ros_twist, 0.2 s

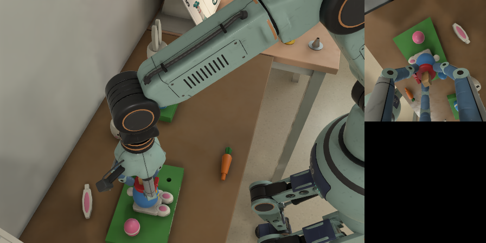R 498 133 123, 2 1 -100, 33 -94 0, 36, tips 0 -24 146, 23 13 147, -24 14 146. Base. Camera 434 507 807, -3 -61 -79, -100 5 0

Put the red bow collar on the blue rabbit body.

twist: {linear: {x: 0.000, y: 0.000, z: 0.005}, angular: {x: 0.00, y: 0.00, z: 0.00}}
gripper: {position: 0.036}
thumb: {thumb_x: 0.000, thumb_y: -0.041, thumb_z: 0.015}
index: {index_x: 0.055, index_y: 0.030, index_z: 0.020}
middle: {middle_x: -0.056, middle_y: 0.030, middle_z: 0.020}
cmd_vel: {linear: {x: 0.000, y: 0.000}, angular: {z: 0.00}}
